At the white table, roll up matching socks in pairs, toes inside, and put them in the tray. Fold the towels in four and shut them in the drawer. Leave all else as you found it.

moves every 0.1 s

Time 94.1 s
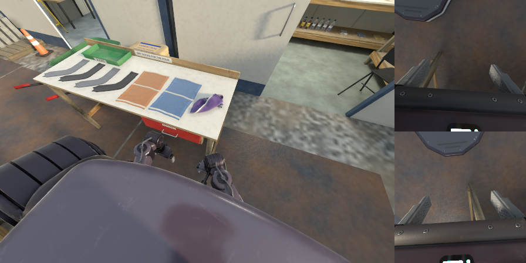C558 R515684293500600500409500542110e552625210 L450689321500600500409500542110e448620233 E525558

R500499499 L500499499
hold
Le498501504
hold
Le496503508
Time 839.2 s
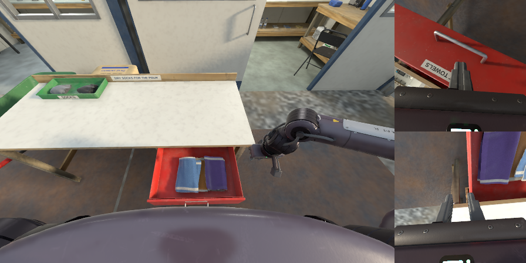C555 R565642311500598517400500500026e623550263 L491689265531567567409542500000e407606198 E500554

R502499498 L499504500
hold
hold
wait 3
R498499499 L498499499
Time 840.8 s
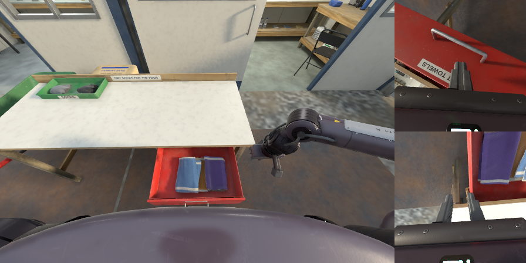C555 R565642311500598517400500500026e624550262 L491690268531567567409542500000e407607198 E500554

L500500509
L500500510499500499500
L500499511e497504509
L499499512
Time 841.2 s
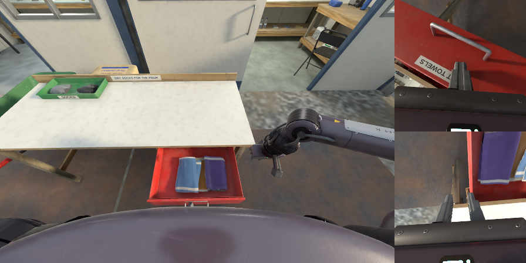C555 R565642311500598517400500500026e624550263 L491690271532568566409542500000e407608201 E500554

L499499517
R499500500 L499500523
L499500525
L499499526
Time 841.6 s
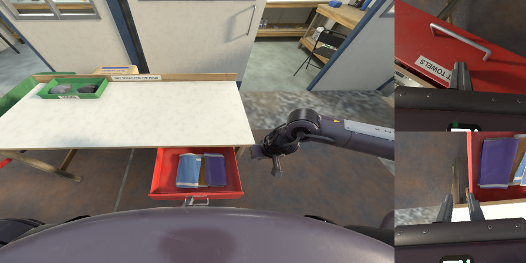C555 R565642311500598517400500500026e624550263 L491690279532568566409542500000e407610204 E500554

L499499526
L499499526
L499499526
L500499526
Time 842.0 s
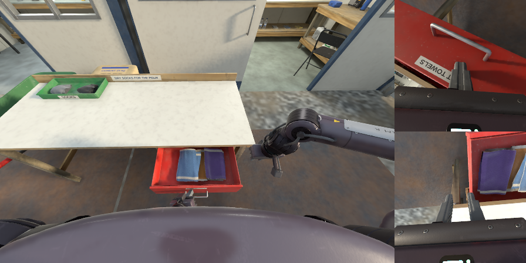C555 R565642311500598517400500500026e624550263 L491690288532568566409542500000e408612208 E500554

L500499525
L500499525
L500499526
L500499526
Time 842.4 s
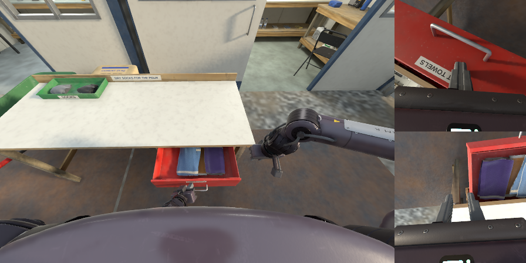C555 R565642311500598517400500500026e624550263 L491690296532568566409542500000e409614212 E500554

L500499526
L500499525
L500498525
L500498525e502505515
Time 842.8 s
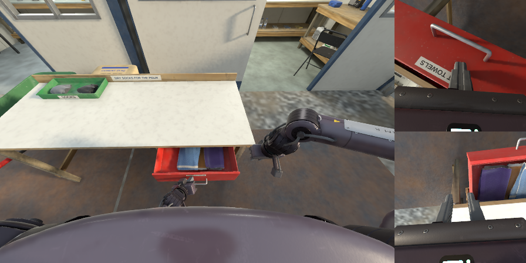C555 R565642311500598517400500500026e624550263 L491690305532569566409542500000e411616216 E500554

L500498526
L500498525
L500498525
L500498525
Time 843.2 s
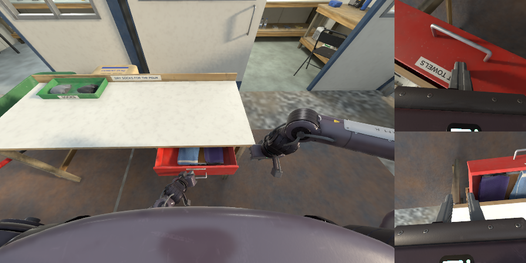C555 R565642311500598517400500500026e624550263 L491690313532569566409542500000e412618221 E500554

L500498525
L500498525
L500498524
L500498523
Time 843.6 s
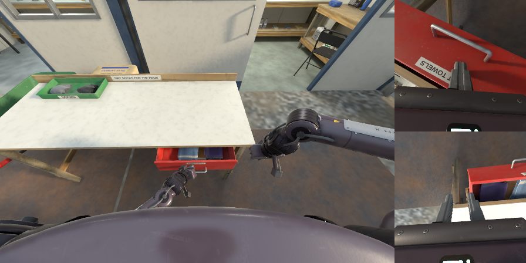C555 R565642311500598517400500500026e624550263 L491690322532569566409542500000e414620226 E500554

L500498522
L500498520
L500498519
L500498518
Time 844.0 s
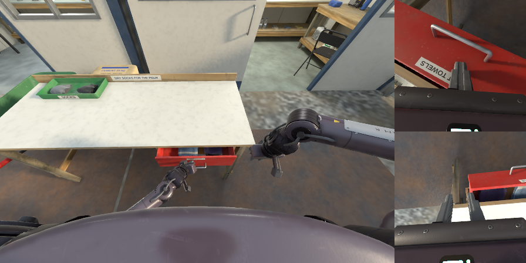C555 R565642311500598517400500500026e624550263 L491690328532569566409542500000e416621230 E500554

L500498518
L500498517
L500498517
L500498517
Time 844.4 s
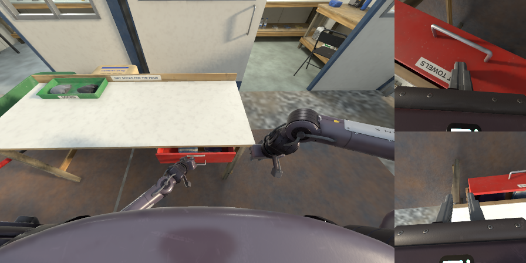C555 R565642311500598517400500500026e624550263 L491690334532568566409542500000e418622233 E500554

L501498517
L501498515
L500498513
L500498510
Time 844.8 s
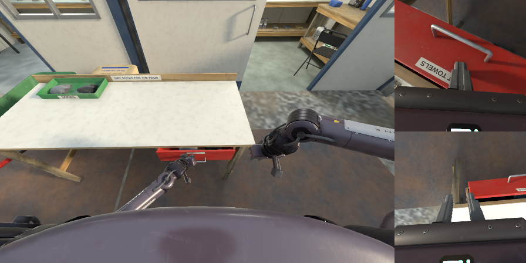C555 R565642311500598517400500500026e624550262 L491690338532568566409542500000e419623236 E500554

L500498509e500500508
hold
hold
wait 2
L501498506
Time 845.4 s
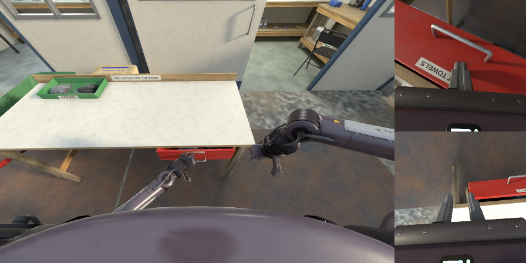C555 R565642311500598517400500500026e624550262 L491690338532568566409542500000e419622237 E500554

L501498507
L501498508
L500498509
L500498509
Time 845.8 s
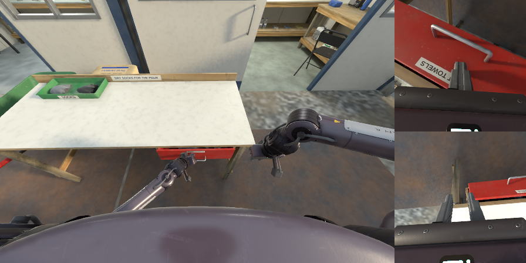C555 R565642311500598517400500500026e624550262 L491690340532568566409542500000e419623238 E500554

L501498508
L501498508
L501498508
L501498509
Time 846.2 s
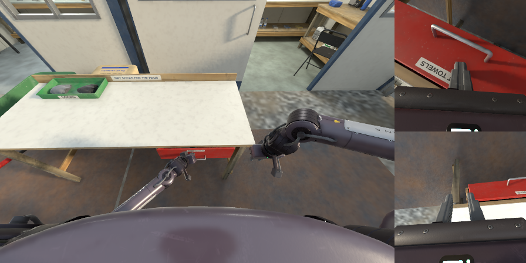C555 R565642311500598517400500500026e624550262 L491690341531568566409542500000e420623239 E500554

L501497509
L501497508
L501497508
L501497508
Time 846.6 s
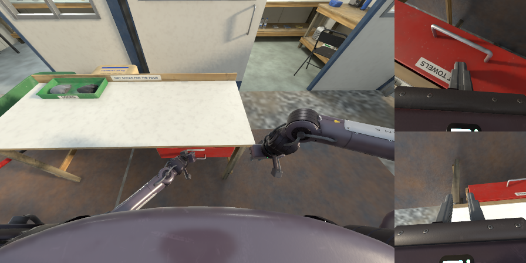C555 R565642311500598517400500500026e624550262 L491690343531569566409542500000e420623240 E500554

L501497508
L501497508
L501497509
L501497509
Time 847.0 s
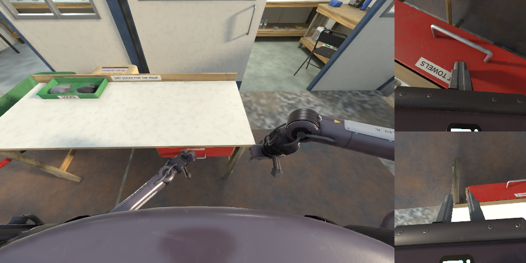C555 R565642311500598517400500500026e624550262 L491690344531569566409542500000e421623241 E500554

L501497509
L501497509
L501497509
L501497510502500499500
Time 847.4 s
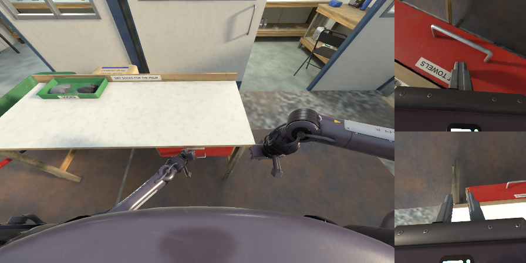C555 R565642311500598517400500500026e624550263 L491690345531569565409542500000e421623242 E500554

L501497511
L501497513
L501497514
L500499501501500500500
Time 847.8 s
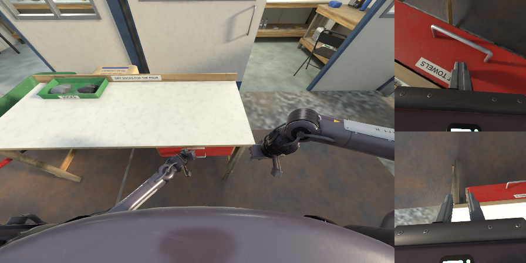C554 R565642312500598518400500500026e624550264 L491690346532569565409542500000e421623243 E500554

hold
hold
L500500501
hold
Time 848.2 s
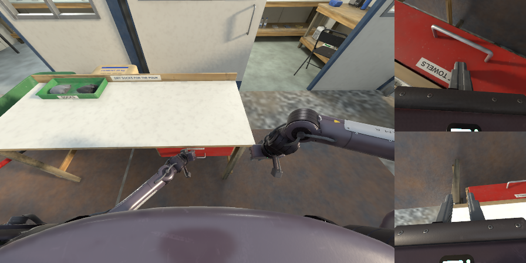C555 R565642311500598517400500500026e624550262 L491690345532569565409542500000e421623241 E500554

hold
L501498501502500499500e496498506
Le486494516
Le481490524
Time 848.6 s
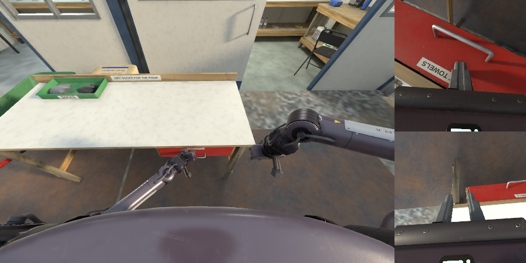C555 R565642311500598517400500500026e624550262 L491690345532568566409542501000e418622244 E500554

Le481488527
Le483487528
Le486486528
Le488486528
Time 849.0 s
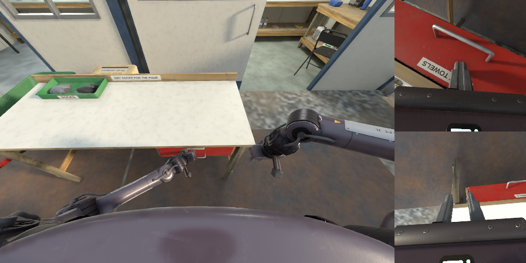C555 R565642311500598517400500500026e624550262 L491690344532568566409542501000e410616255 E500554

Le490485528
Le492484528
Le495484528
Le497483527
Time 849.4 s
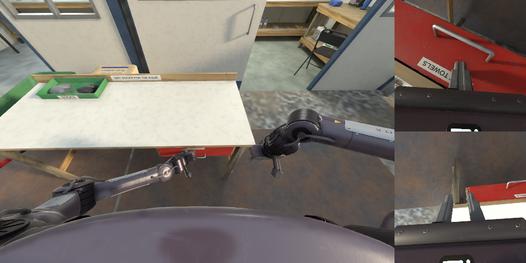C555 R565642311500598517400500500026e624550262 L491690344532568566409542501000e406609266 E500554

Le499483527
Le501482526
Le503482526
Le505482526
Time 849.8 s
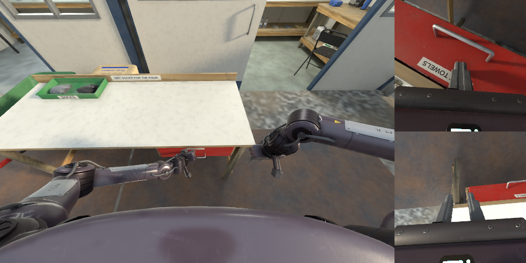C555 R565643311500598517400500500026e624550261 L491690344532568566409542501000e406602277 E500554

Le507482525
Le509481525
R499499499500500500540 L499499500500499500540e509484521
R499499499500500500540 L499499497500499500540e505491510
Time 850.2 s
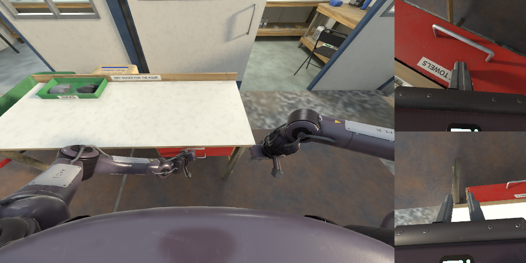C555 R565642310500599517400500500026e624550261 L491690344532568566409542500000e409593287 E500554

R499499499500500500540 L499498492501500500540e500497502
R499499498500500500540 L500497485500501500540
R499499498500500500540 L499496481500500500540
R499499499500500500537 L499494480500500499540
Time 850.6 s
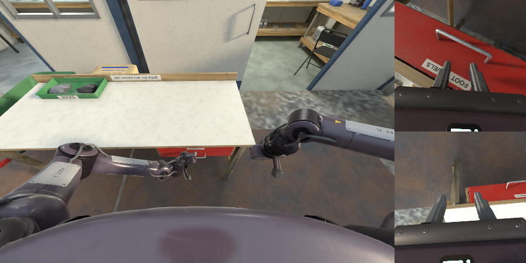C555 R565642310500599517400500500058e624550261 L491688339532568567409542500041e407593287 E500554

L497493478499500500539
L493491479498501502500e490492499
L488488480497502503500
L484483481495502504500
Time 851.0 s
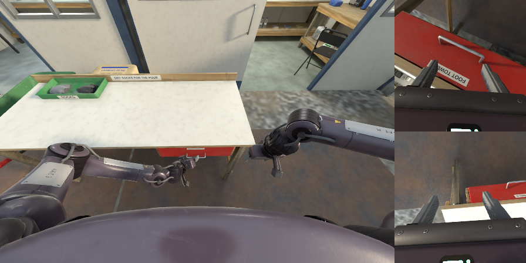C555 R565642310500599517400500500080e624550261 L488684330531570564408540501080e402590285 E500554

L481482480493502506500
L479480481492502506500
L478480481492503506500
L477479482492503506500e480479491
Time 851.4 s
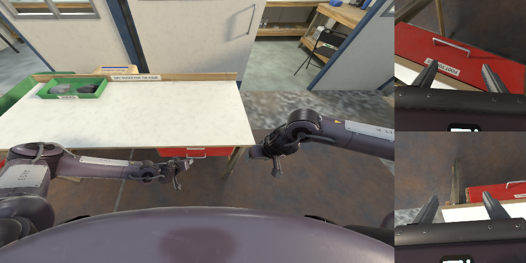C555 R565642310500599517400500500080e624550261 L480676322527580554405532500080e391582281 E500554

L477479483492502507500
L476477486492502507500
L475476488491501508500
R500499499 L474475490491501508500
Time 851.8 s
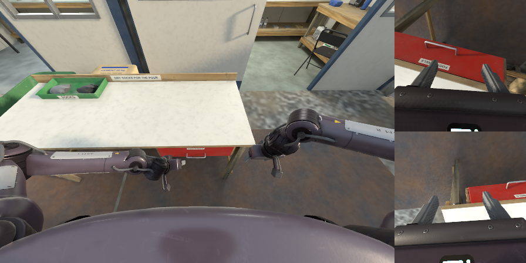C555 R565642310500599517400500500080e624550262 L469666316519588543402521499080e384573277 E500554

L473475491491501508500
L472474491491501509500e497482504
L472474491491501509500e499480506
L473475492491500508500
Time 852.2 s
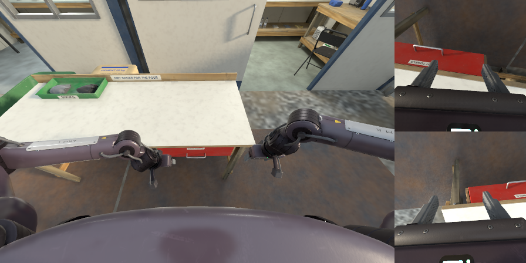C555 R565642310500599517400500500080e624550261 L458655312509595531400509500080e381565276 E500554

L477479493492500507500
L484485495494500505500
L490491496496500504500
hold
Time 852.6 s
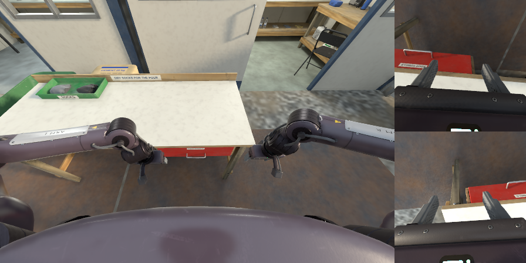C555 R565642310500599517400500500080e624550261 L450648310501597523400501500080e380561277 E500554

hold
hold
hold
hold
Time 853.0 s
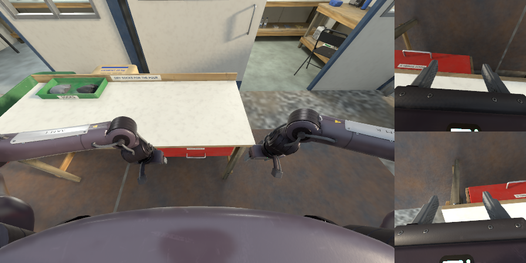C555 R565642310500599517400500500080e624550261 L450648310500597522400500500080e381561277 E500554

hold
hold
hold
hold
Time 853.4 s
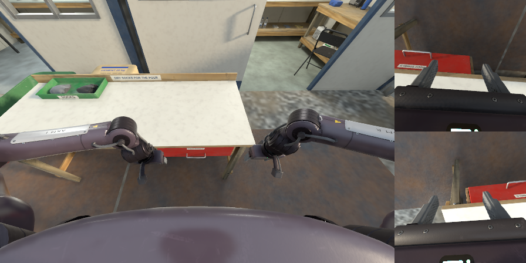C555 R565642310500599517400500500080e624550261 L450648310500597522400500500080e381561277 E500554

hold
hold
hold
hold
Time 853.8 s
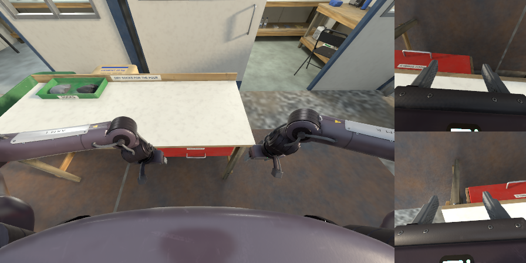C555 R565642310500599517400500500080e624550261 L450648310500597522400500500080e381561277 E500554

done
